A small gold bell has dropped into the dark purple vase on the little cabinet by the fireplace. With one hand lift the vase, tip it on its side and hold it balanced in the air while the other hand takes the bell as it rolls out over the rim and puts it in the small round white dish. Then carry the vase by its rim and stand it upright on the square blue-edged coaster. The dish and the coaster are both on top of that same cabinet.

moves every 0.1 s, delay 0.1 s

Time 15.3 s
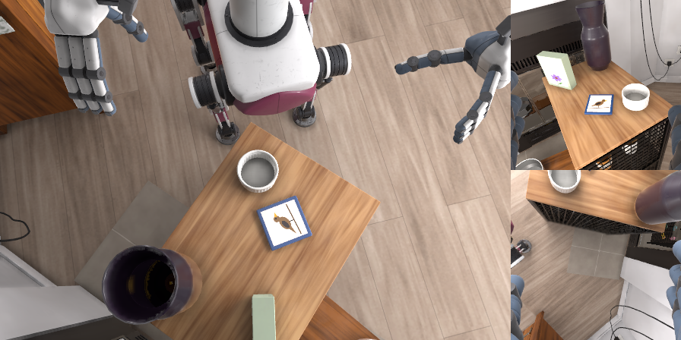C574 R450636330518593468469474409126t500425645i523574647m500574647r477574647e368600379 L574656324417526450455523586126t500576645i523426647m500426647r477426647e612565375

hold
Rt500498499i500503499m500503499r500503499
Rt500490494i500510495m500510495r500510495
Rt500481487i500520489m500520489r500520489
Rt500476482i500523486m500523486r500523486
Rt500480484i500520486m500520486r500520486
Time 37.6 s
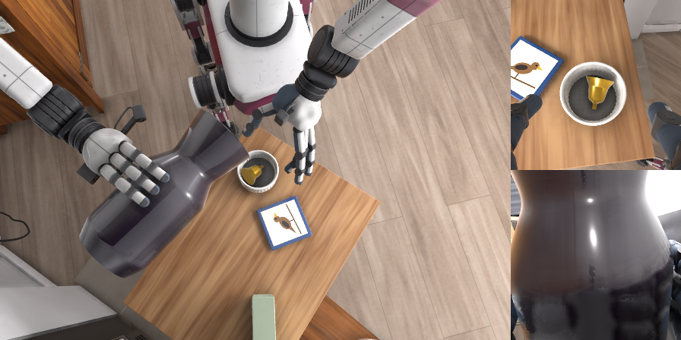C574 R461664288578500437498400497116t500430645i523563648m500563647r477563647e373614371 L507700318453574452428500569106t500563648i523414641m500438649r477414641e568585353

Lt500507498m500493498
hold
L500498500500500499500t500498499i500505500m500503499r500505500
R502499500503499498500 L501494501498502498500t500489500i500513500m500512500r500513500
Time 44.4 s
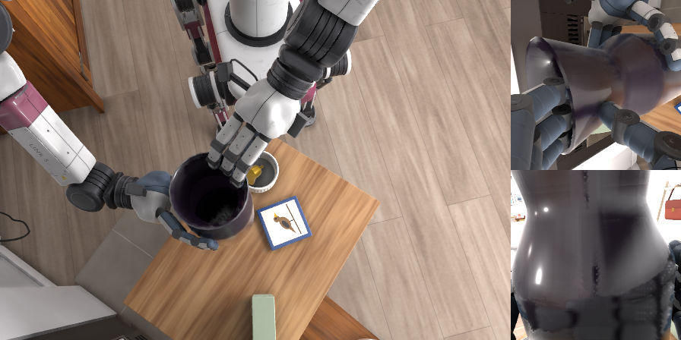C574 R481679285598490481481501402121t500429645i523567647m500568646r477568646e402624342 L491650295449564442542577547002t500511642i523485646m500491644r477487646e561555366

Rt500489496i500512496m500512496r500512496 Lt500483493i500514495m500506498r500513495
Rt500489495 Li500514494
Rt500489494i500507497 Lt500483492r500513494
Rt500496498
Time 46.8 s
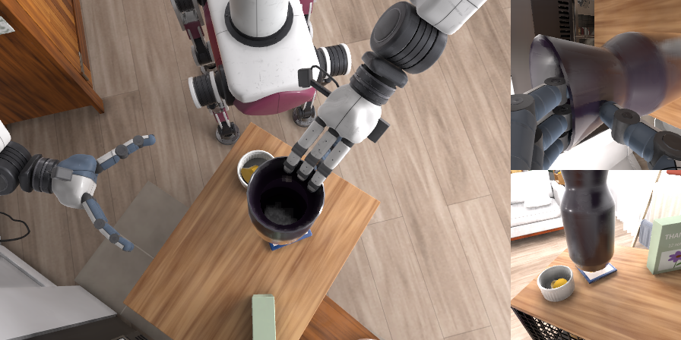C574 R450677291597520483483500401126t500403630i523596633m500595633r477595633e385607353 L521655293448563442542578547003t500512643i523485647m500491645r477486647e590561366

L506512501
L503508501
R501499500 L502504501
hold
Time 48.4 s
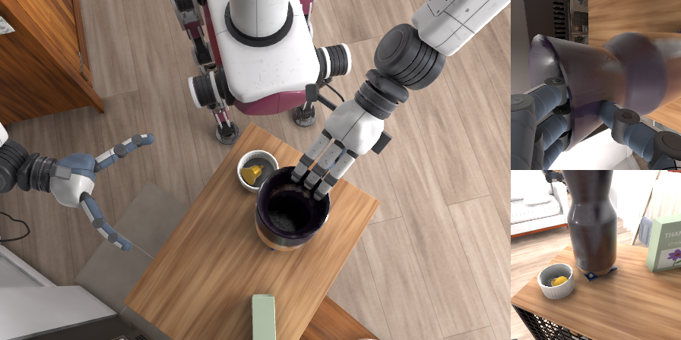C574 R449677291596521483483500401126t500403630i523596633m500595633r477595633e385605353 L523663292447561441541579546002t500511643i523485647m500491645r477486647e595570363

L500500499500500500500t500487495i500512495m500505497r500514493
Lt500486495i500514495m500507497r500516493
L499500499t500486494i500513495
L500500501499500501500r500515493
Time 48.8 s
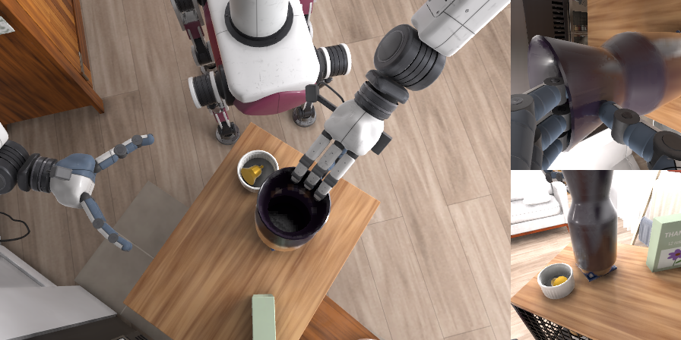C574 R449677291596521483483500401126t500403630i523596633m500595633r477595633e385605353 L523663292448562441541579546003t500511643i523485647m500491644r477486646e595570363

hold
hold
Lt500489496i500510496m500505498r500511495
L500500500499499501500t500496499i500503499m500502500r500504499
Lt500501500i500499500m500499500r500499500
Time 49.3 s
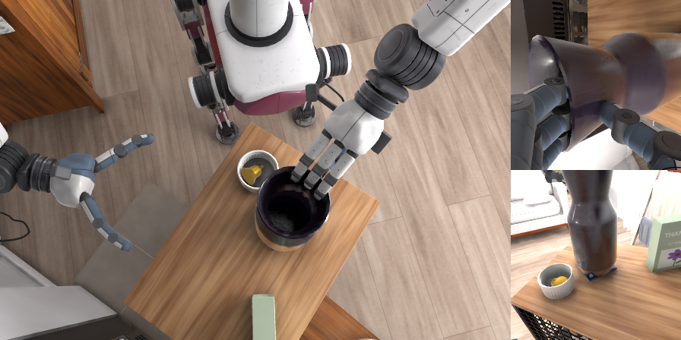C574 R449677291596521483483500401126t500403630i523596633m500595633r477595633e385605353 L523663292447561441541579546003t500511643i523485647m500491644r477486646e595570363

Lt500502500i500498500m500498500r500498500
Lt500504500i500497499m500497499r500497499
Lt500505500i500496499m500496499r500496499
Lt500514502i500491500m500488501r500490500
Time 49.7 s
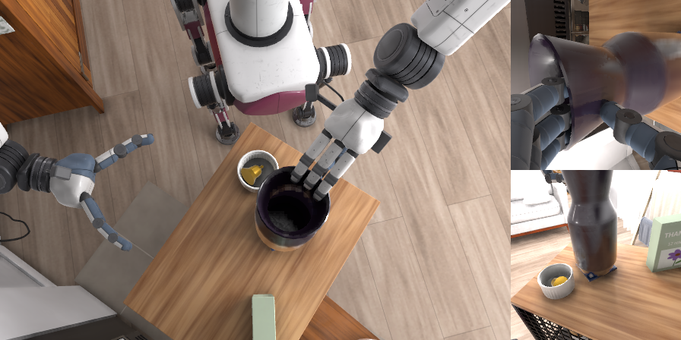C574 R449677291596521483483500401126t500403630i523596633m500595633r477595633e385605353 L523663292447561440540580546007t500513643i523483647m500489645r477483647e595570363

Lt500516502m500488502
Lt500513502m500489502r500494500
Lt500506501i500498500r500498500
L500499500t500504501i500496500m500494501r500497500
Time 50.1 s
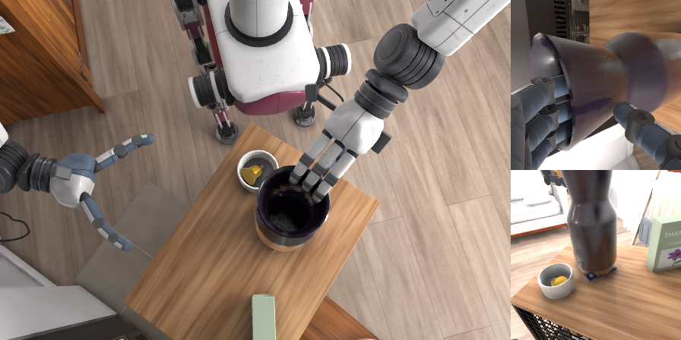C574 R449677291596521483483500401126t500403630i523596633m500595633r477595633e385605353 L523663292447560440540580545031t500527644i523475647m500477646r477474647e595571363

L500495500t500509500i500490500m500489500r500490500
L501489502m500490500
L504482505r500493500
L508478509
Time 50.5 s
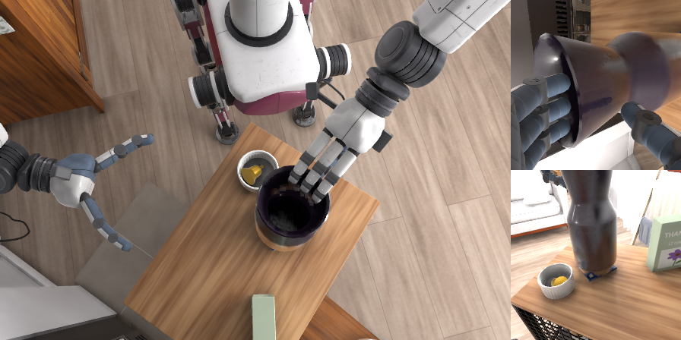C574 R449677291596521483483500401126t500403630i523596633m500595633r477595633e385605353 L523661292447560440540580545048t500534645i523467647m500468646r477467646e595569364

L513475515
L519475522
L527478531
L531483536
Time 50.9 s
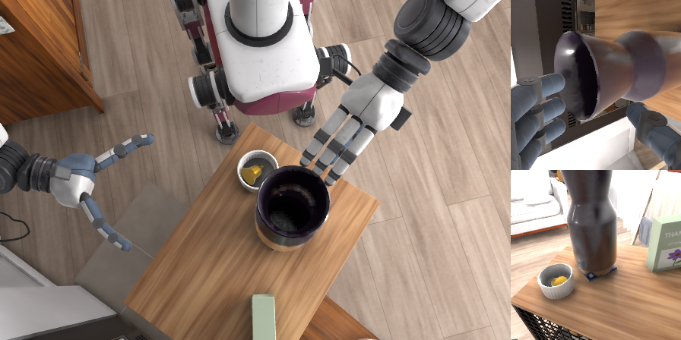C574 R449677291596521483483500401126t500403630i523596633m500595633r477595633e385605353 L529651298447560440540580545054t500537645i523465647m500465646r477465646e601560371

L530488535
L526491530
L519495522
L513497514
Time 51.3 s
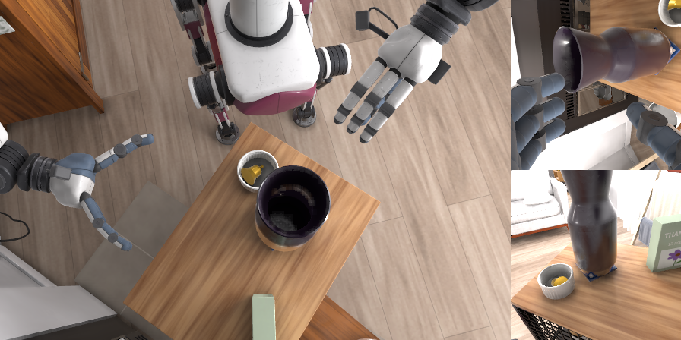C574 R449677291596521483483500401126t500403630i523596633m500595633r477595633e385605353 L541645312447560440540580545055t500537645i523465647m500465646r477465646e613554385

L506499507
hold
hold
hold
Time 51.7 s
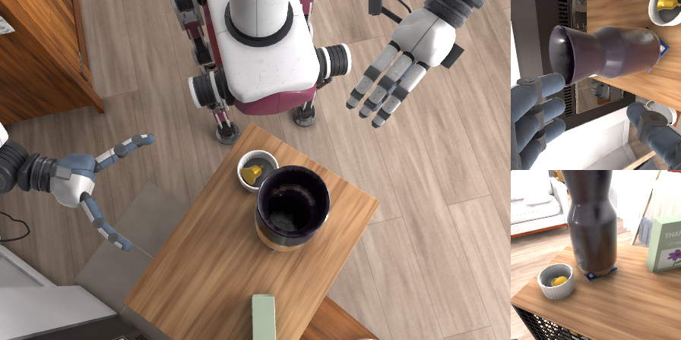C574 R449677291596521483483500401126t500403630i523596633m500595633r477595633e385605353 L545645316447560440540580545055t500537645i523465647m500465646r477465646e617553389

hold
hold
L500500499
hold
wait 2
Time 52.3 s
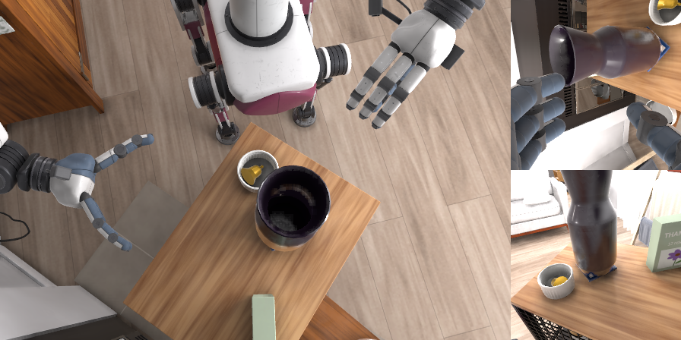C574 R449677291596521483483500401126t500403630i523596633m500595633r477595633e385605353 L545645316447560440540580545055t500537645i523465647m500465646r477465646e617553389

hold
hold
hold
hold
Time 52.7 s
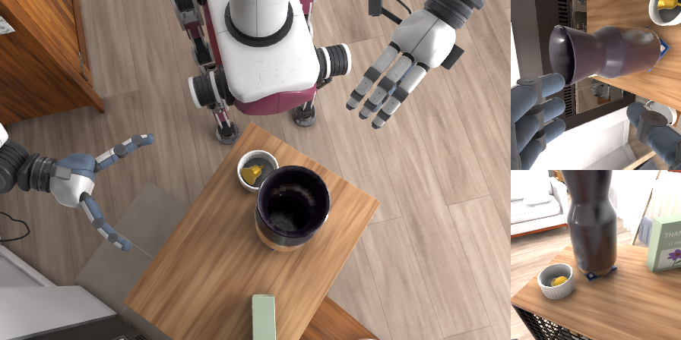C574 R449677291596521483483500401126t500403630i523596633m500595633r477595633e385605353 L545645316447560440540580545055t500537645i523465647m500465646r477465646e617553389

hold
hold
hold
hold
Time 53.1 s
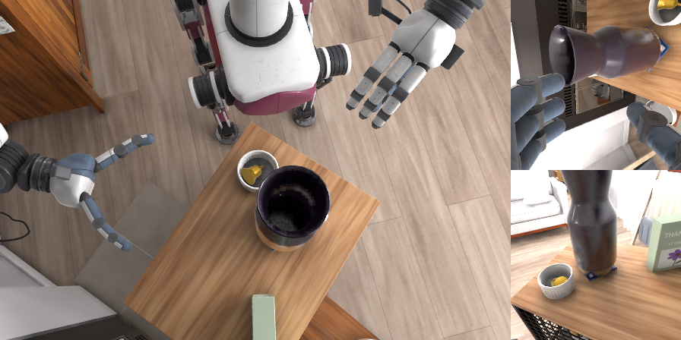C574 R449677291596521483483500401126t500403630i523596633m500595633r477595633e385605353 L545645316447560440540580545055t500537645i523465647m500465646r477465646e617553389

done
